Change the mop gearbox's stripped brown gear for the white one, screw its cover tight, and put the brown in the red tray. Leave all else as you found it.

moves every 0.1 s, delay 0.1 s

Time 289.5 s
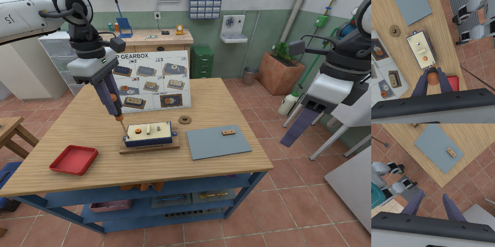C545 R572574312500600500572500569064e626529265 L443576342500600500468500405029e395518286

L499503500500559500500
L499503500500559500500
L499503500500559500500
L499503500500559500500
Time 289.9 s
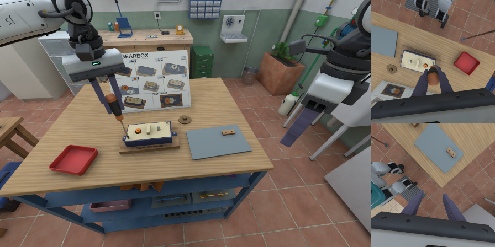C545 R572574312500600500572500569064e626529265 L443576342500600500406500465029e395519286

L499503500500559499500
L499503500500559499500e498504500
L499503501500559500500
L500503501500559500500
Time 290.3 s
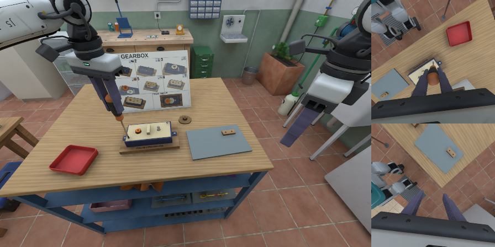C545 R572574312500600500572500569064e626529265 L443576342500600500414500551029e394521286

L500503501500559500500
L500503501500559500500
L500503501500559499500e499502500
L500503501500558499500
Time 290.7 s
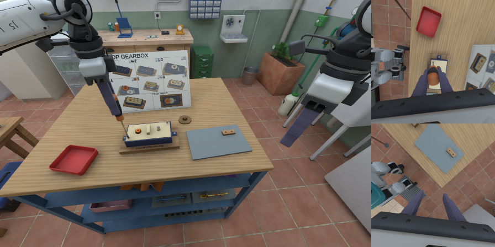C545 R572574312500600500572500569064e626529265 L443576343500600500485500599029e394522287

L500503501500558500500
L500503501500559500500
L500503501499559500500
L500503501500559500500
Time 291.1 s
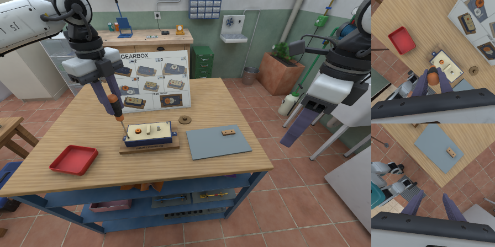C545 R572574312500600500572500569064e626529265 L443577343500600500558500581029e394524287

L501503500500559500500
L501503500500559500500e500501500
L501503501499555500500
L500503501499534499500
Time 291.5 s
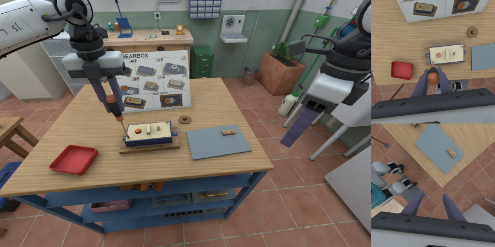C545 R572574312500600500572500569064e626529265 L443576343499600500600501497029e395524288

L500503500500513499500
hold
hold
L500500500
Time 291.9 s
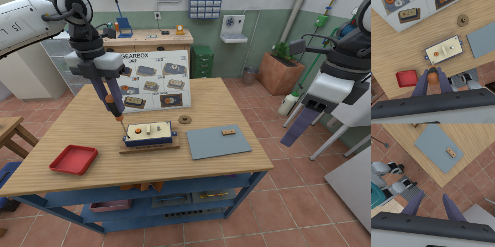C545 R572574312500600500572500569064e626529265 L443576343500600500599500486029e395525288

L500498500500496500500
L500498500500475500500
L500498500500454500500
L499499500500444500500
